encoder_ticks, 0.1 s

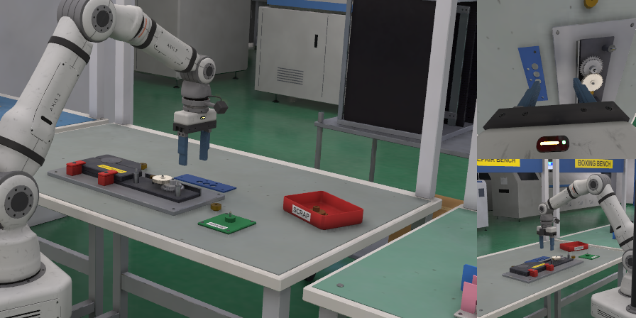R joints -15 27 90 1 63 -91, 601 147 84, -1 1 -100, -96 -28 1, 67. Torso joints 385. Camera -448 -1467 592, 57 78 -25, 81 -58 5
1877,2357,3076,2055,2765,1010,67,385

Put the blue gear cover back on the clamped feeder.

1889,2433,2971,2054,2790,999,70,385
